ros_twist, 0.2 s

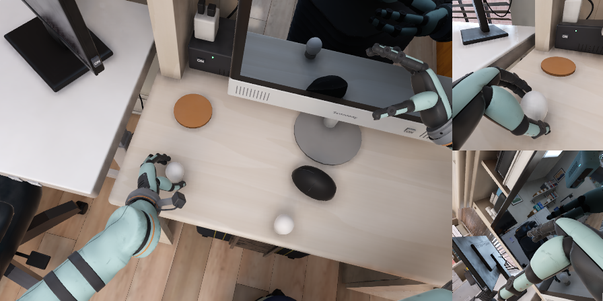R 468 -283 344, 54 84 5, 81 -54 24, 81, tips 13 -10 103, 18 89 104, 3 90 105. L 602 9 41, 4 -66 -75, -100 -6 1, 53, tips 13 -7 105, 18 -72 105, 4 -73 105. Camera 355 75 743, 30 -25 -92, -52 -85 6

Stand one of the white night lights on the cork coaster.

right_twist: {linear: {x: 0.000, y: 0.000, z: 0.000}, angular: {x: 0.00, y: 0.00, z: 0.00}}
right_gripper: {position: 0.081}
right_thumb: {thumb_x: 0.000, thumb_y: 0.000, thumb_z: 0.000}
right_index: {index_x: 0.000, index_y: 0.000, index_z: 0.000}
right_middle: {middle_x: 0.000, middle_y: 0.000, middle_z: 0.000}
left_twist: {linear: {x: -0.001, y: 0.005, z: 0.007}, angular: {x: 0.00, y: 0.00, z: 0.00}}
left_gripper: {position: 0.054}
left_thumb: {thumb_x: 0.000, thumb_y: 0.000, thumb_z: 0.000}
left_index: {index_x: 0.000, index_y: 0.000, index_z: 0.000}
left_middle: {middle_x: 0.000, middle_y: 0.000, middle_z: 0.000}
